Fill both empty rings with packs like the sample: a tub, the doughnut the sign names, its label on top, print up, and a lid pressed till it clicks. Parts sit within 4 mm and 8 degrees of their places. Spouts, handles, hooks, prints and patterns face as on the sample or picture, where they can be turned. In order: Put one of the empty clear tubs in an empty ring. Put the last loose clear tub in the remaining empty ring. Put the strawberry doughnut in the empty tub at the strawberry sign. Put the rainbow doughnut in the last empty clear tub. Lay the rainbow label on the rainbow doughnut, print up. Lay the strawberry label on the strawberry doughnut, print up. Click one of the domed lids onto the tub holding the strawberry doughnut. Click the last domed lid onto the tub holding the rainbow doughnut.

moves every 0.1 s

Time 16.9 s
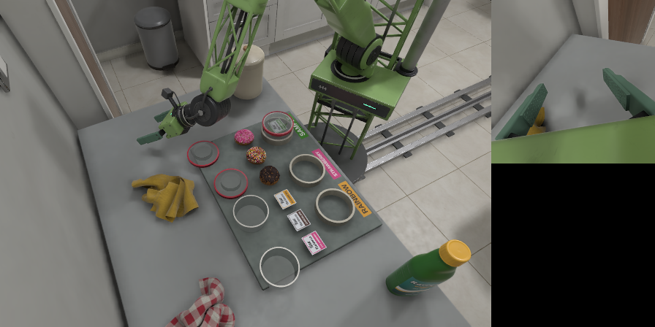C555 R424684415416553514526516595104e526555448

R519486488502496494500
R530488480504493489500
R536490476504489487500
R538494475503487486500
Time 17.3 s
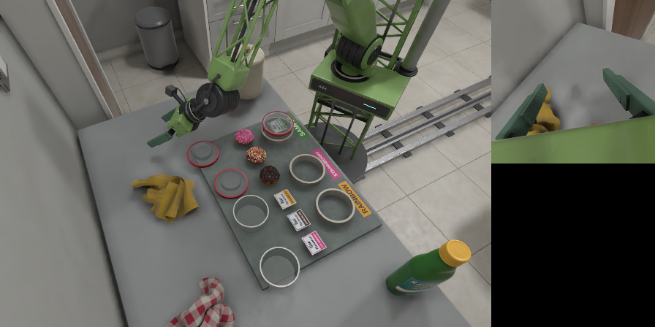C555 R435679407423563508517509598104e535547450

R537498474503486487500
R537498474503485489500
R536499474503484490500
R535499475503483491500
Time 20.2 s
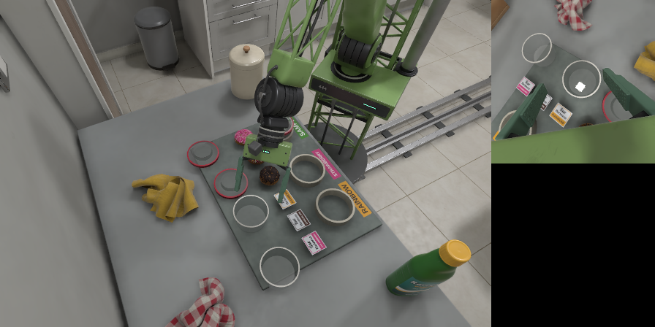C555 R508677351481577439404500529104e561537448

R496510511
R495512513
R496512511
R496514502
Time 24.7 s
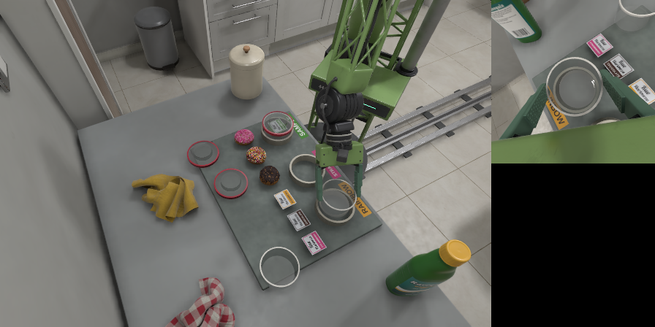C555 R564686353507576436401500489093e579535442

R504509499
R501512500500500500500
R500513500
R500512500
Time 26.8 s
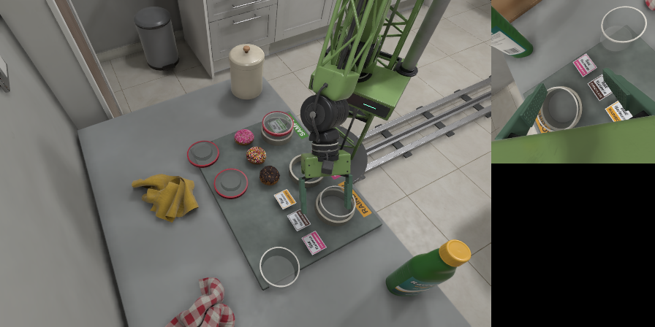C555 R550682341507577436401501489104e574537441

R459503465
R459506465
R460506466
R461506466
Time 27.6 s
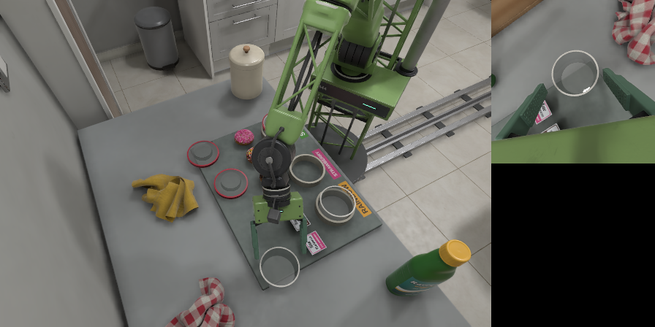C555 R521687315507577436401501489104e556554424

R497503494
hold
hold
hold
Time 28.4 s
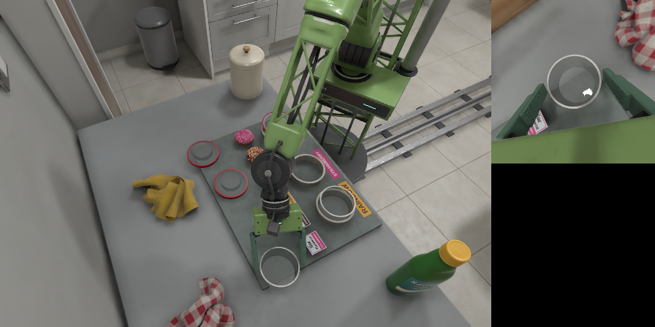C555 R521693310507577436401501489104e555558419

R501508493
R500506495
R500503497
R500502498
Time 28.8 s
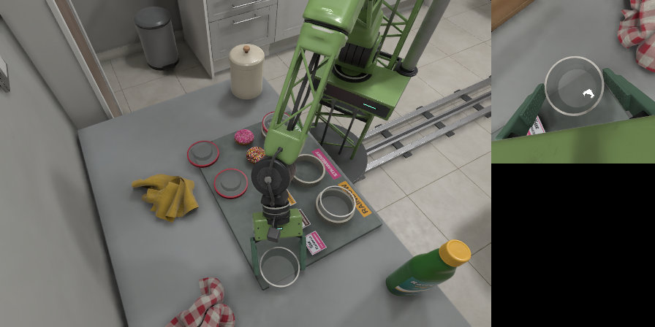C555 R521695308507577436401501489104e554560417

hold
hold
R500500500500500500489
hold
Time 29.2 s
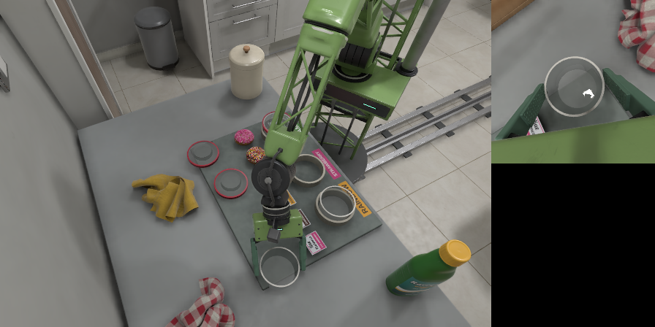C555 R521695308507577436401500489101e554561416

hold
hold
hold
hold
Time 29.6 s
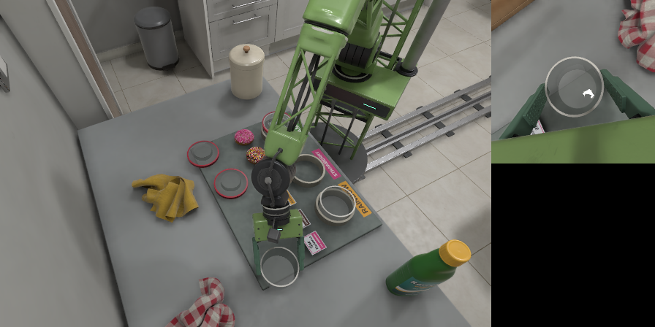C555 R521695308507577436401500489094e554561416

R501494503
R502488508
R507484520
R511485533
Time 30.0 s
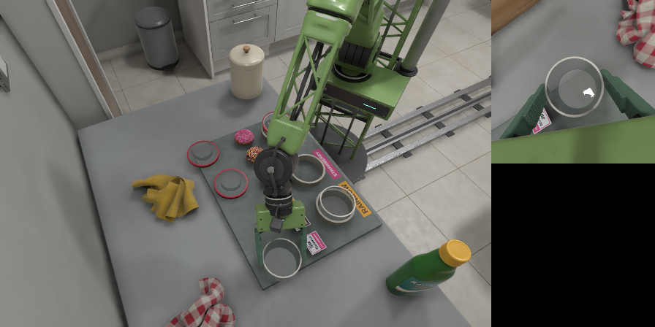C555 R523690314507577436401500489094e556557420

R515488544
R517492549
R518496551500500500500
R519497552
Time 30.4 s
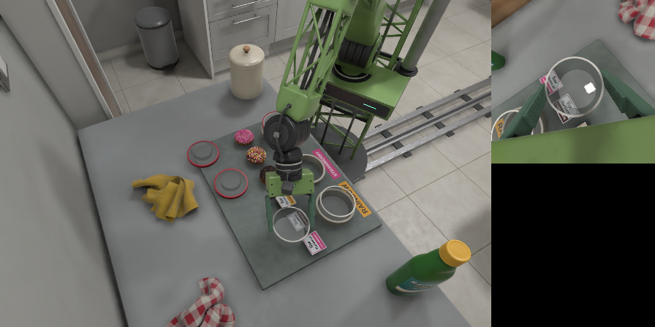C555 R530687335507576435401500490094e560546433

R519497552
R519497552
R518497552
R518498552
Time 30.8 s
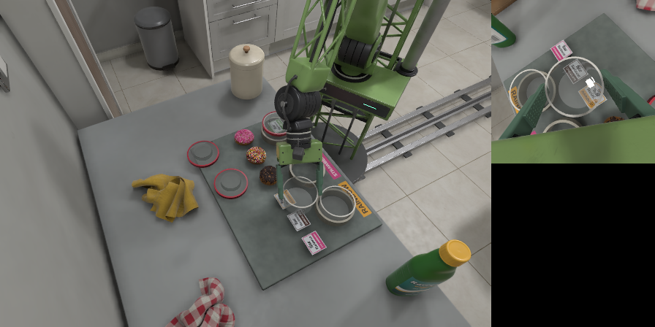C555 R538685358507576435401500490094e564537445

R518498552
R518498551
R517500547
R516503542
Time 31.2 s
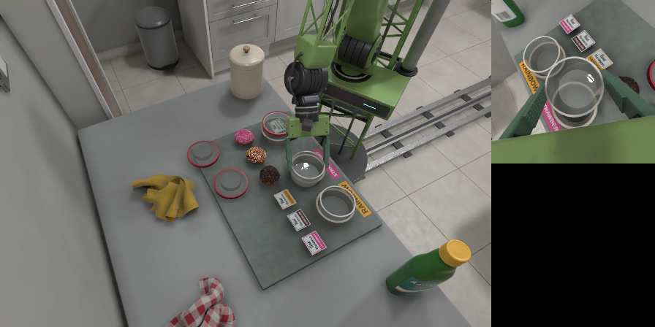C555 R546685379507576435401500490094e568531456

R511505530
R506506517
R502505506
hold
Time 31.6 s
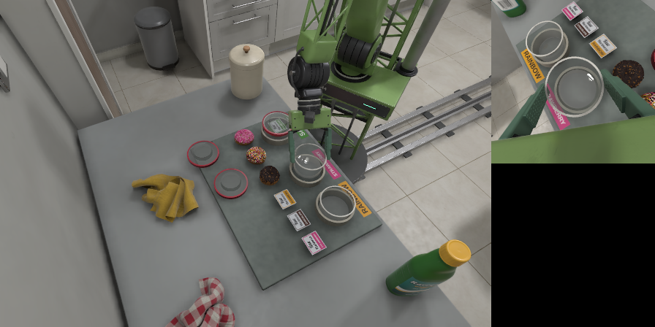C555 R548687385507576436401500490094e567530459

hold
hold
R501508500
R501515499
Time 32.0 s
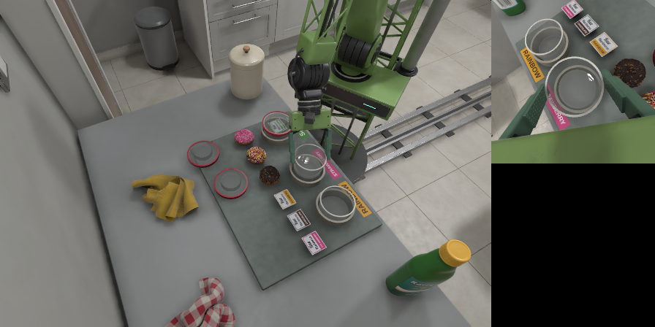C555 R548689386507576436401500490094e567531458

R500516498501500500500
R500512500
R500510500
R500508500
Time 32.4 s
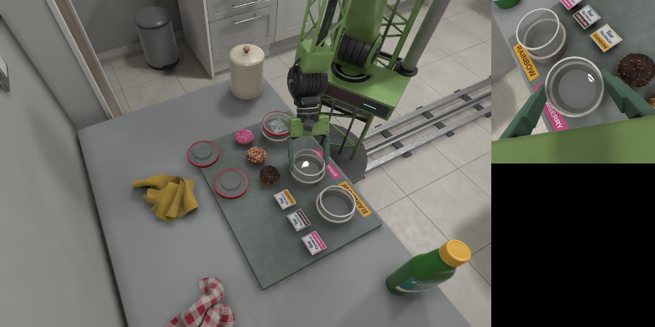C555 R548694385507577436401500490094e563534452

R500504500
R500502500500500500510
hold
hold
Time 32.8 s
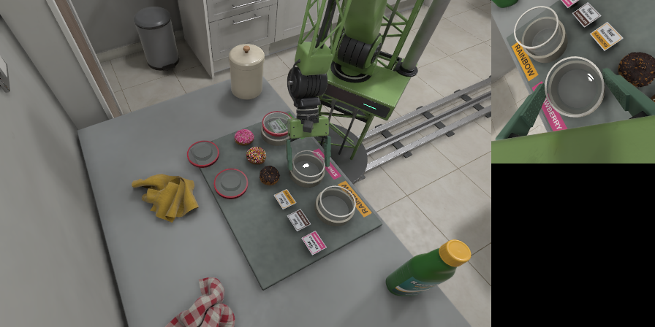C555 R548695385507577436401500490104e562535451

hold
hold
hold
R499494500500503500500
R498487500499507501500
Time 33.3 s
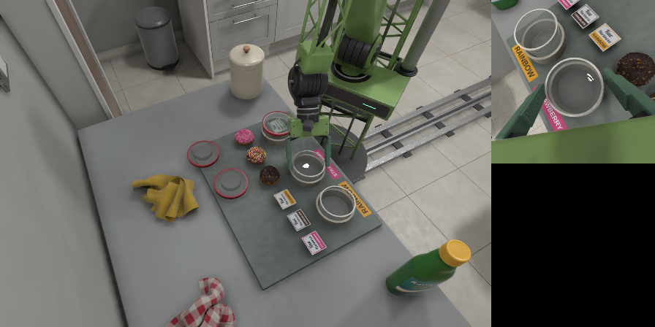C555 R548693385505577436400500493104e563534452

R497480501500512501500
R495478501501516501500
R494476503501519500500
R493476504501519499466
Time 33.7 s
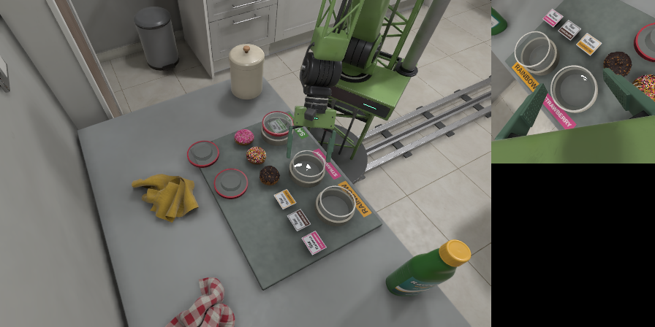C555 R546684386489577437402500517104e573528460

R491475505501519498500
R489476505500519497500
R485479508500519496500
R481483511501518496500
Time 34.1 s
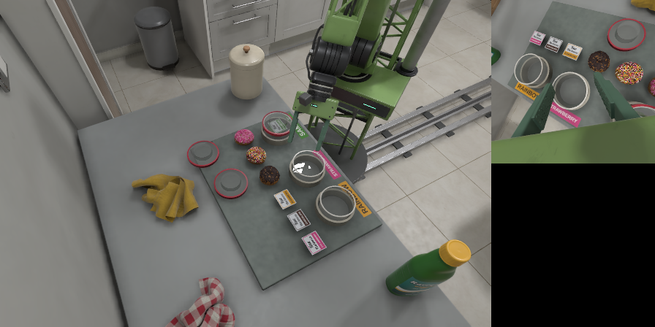C555 R540674389476579443410505544070e582522470

R479490514503518495500
R477497515504518493500
R475505516505517492500
R474510518506515492500
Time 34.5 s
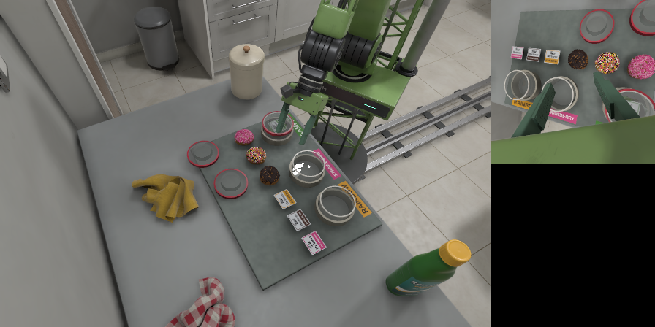C555 R530674396472585455425510566070e582521474

R472515520508513491500
R469518523511512490500
R466520525512511490500
R465521528512509489500
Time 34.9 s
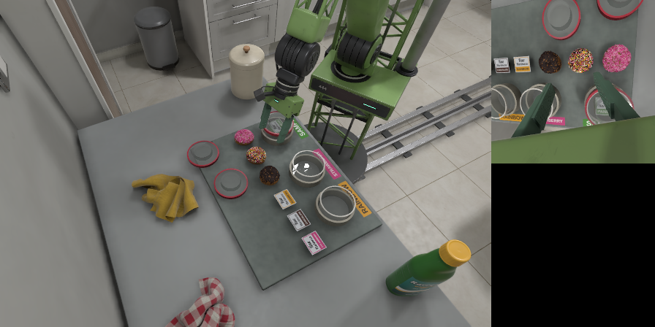C555 R517682406478594473440509579070e572524471

R465521528513509489500
R466521526513509489500
R468522524513508489500
R471522523511507489500
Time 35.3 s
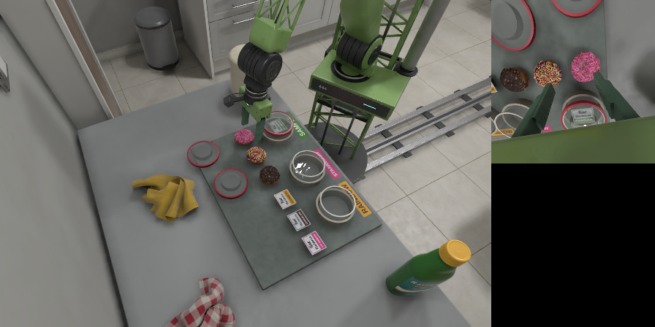C555 R503691417494600493451503587070e556531466

R480518516508505492500
R490512509506503495500
R497506504
R499503501
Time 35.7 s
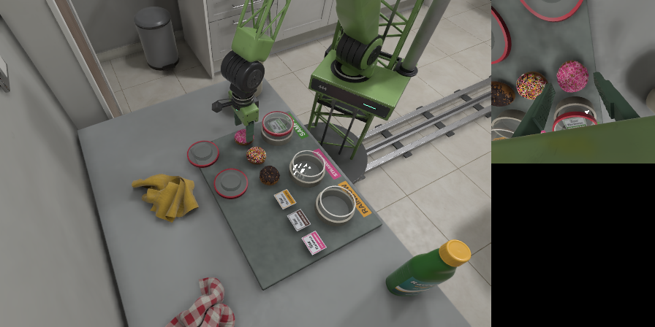C555 R499696421500600500454500589070e547536463

R500500500
hold
hold
hold
R500506499
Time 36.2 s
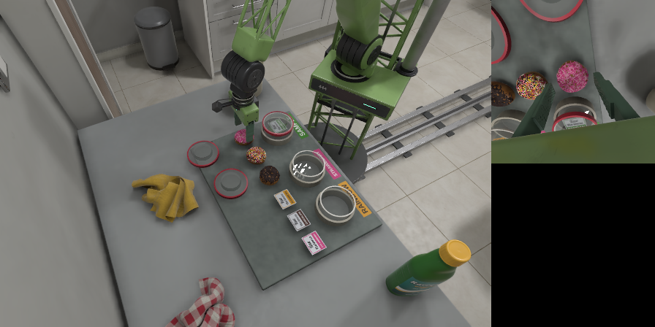C555 R499696420500600500454500589070e546536463

R500513499
R500515499
R500512500
R500508500
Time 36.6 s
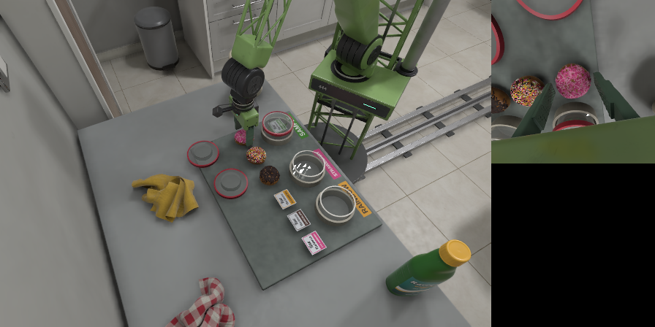C555 R499701420500600500454500589070e543539460

R500506500
R501504501
hold
R500501500
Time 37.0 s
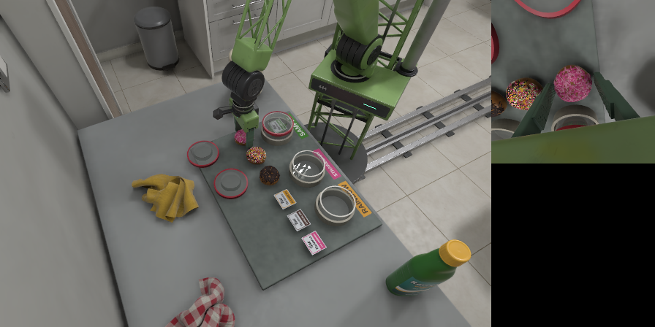C555 R499703420500600500454500589070e542540459

R499500500500500500485
hold
R500500500
hold
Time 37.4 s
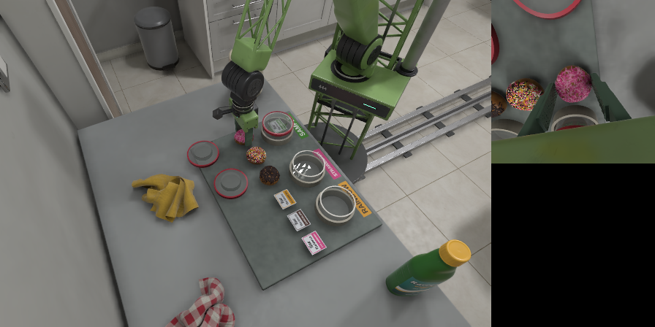C555 R499703420500600500454500589058e542540459

hold
hold
hold
R501494500
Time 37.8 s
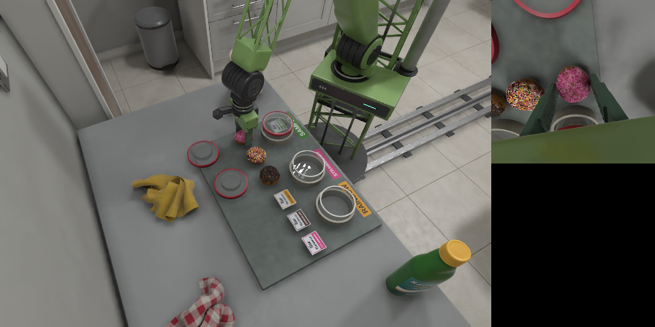C555 R499703420500600500454500589056e542540459

R502486499
R507476496
R513471491
R523472484
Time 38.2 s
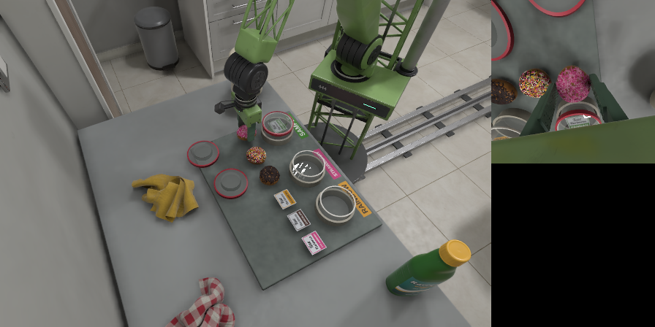C555 R502694418500600500454500589056e549535462

R531477478
R538486473
R542492472
R544496470
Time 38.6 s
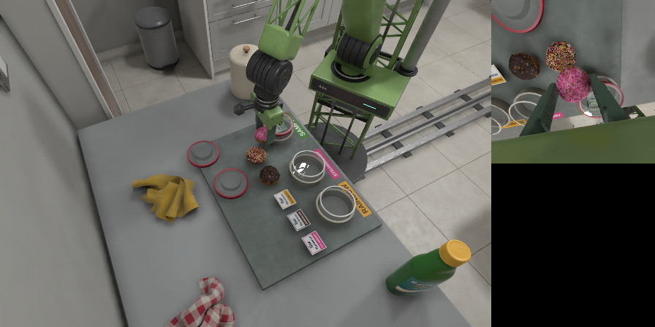C555 R517687408500600500454499589056e562531460

R544497470
R544498470
R543499471
R540501473
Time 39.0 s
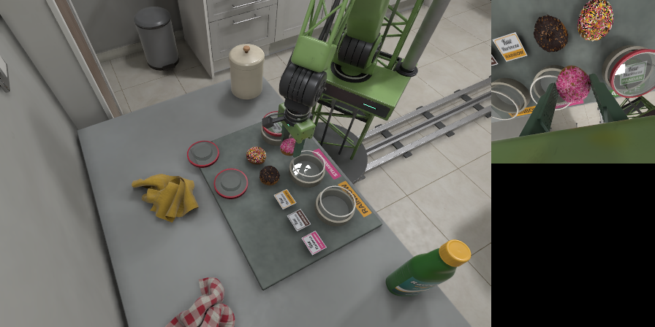C555 R536686395499600500454499589056e572531454

R535503476
R524505483
R514505491
R505504496
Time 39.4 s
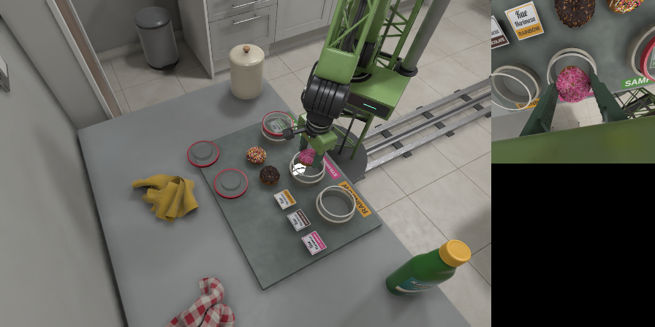C555 R548688387500600500454499589056e578532449

hold
hold
R500500501
hold
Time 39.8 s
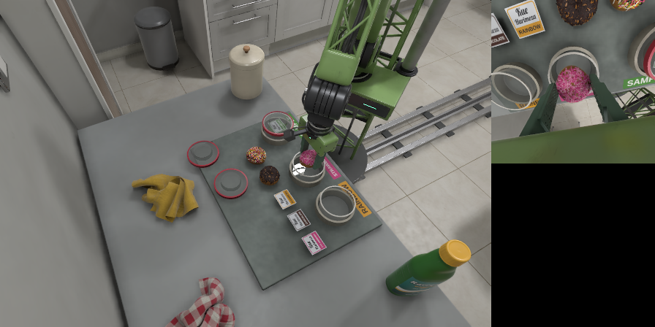C555 R548688387500600500454500589056e577532448

hold
R500508500
R500516500
R499519500
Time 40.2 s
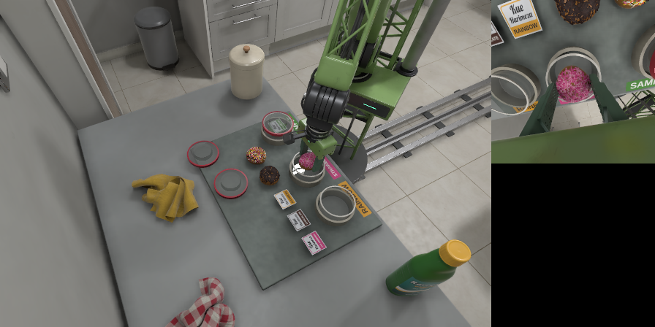C555 R548693387500600500454500589056e576533446

R500516500
R500513501
R500511500
R500508500
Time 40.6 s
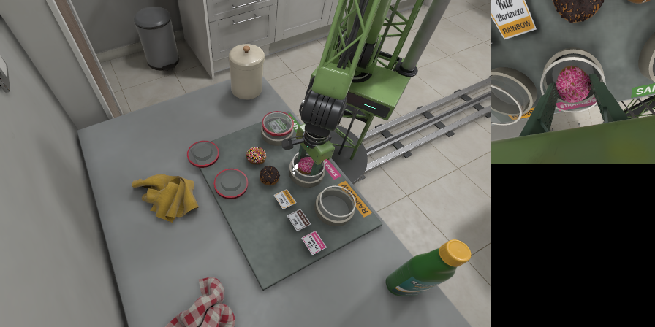C555 R548698387500600500454500589056e574536442

R500506500
R500504500
R500502500500500500503
hold
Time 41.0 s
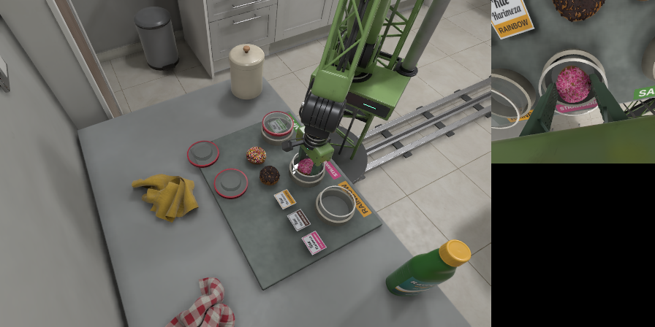C555 R548700387500600500454500589056e573537440

hold
hold
hold
hold
hold
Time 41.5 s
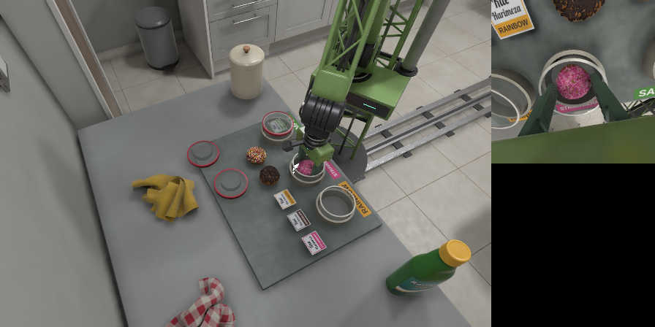C555 R548700387500600500454500589059e573537440

R500495500
R500489500
R500484500
R499482500
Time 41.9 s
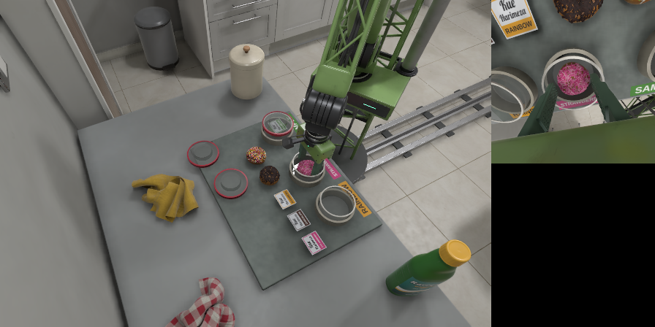C555 R548696387500600500454500589059e575535443

R495483502
R488485505500500500511
R477489509
R467494512
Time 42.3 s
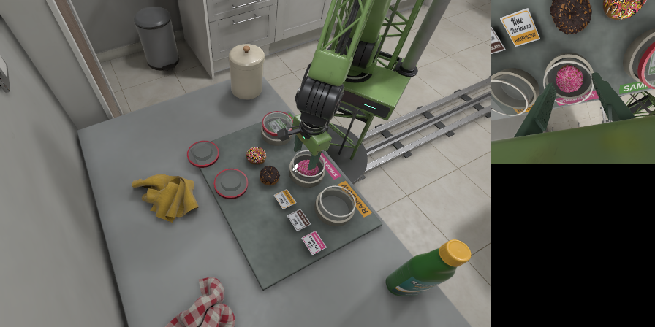C555 R543689389500600500454500589070e574532449

R459500514
R456504516
R455507517
R455508516
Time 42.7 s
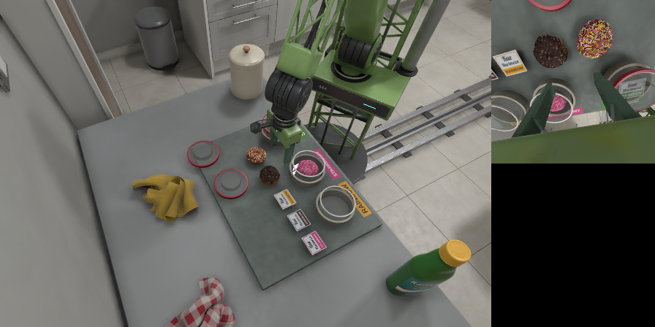C555 R524690396500600500454500589070e563534452

R460509514
R467510512
R478509508
R488507504
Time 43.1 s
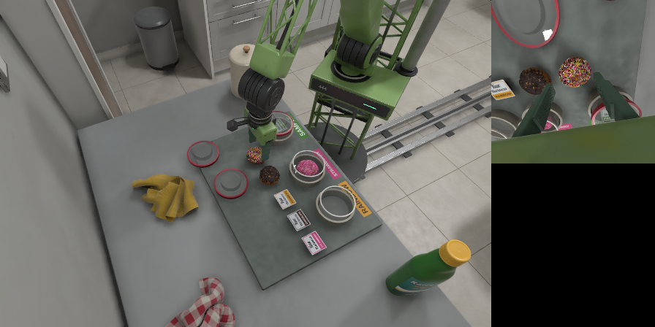C555 R510694401500600500454500589070e554537452

R496504502
R499502500
hold
R500500500
R500501500
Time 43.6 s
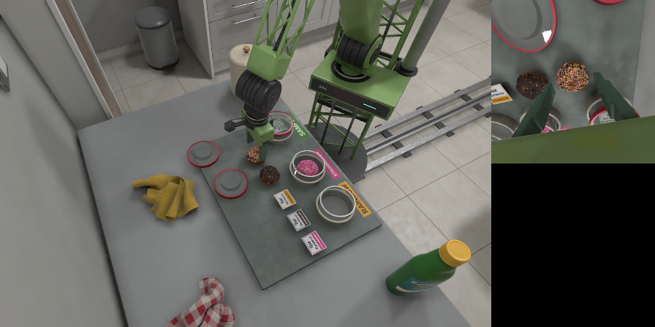C555 R509696401500600500454500589070e553538452

R500507500
R500513499
R500514499
R501511500
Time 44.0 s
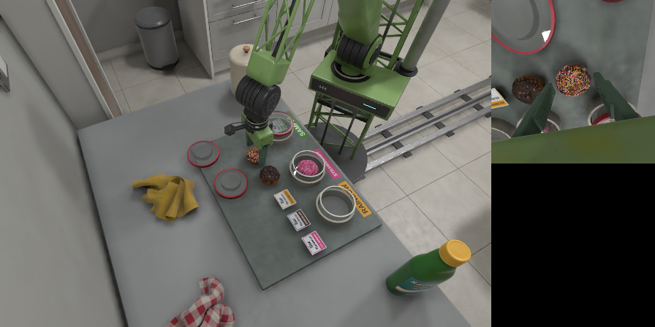C555 R509700401500600500454500589070e550540449

R501508501
R500507500
R500504500
R500502500
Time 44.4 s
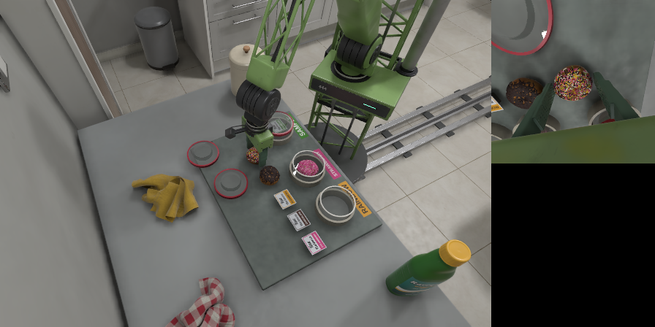C555 R509703401500600500454500589070e549542448

hold
R500500500500500500485
hold
R500500500
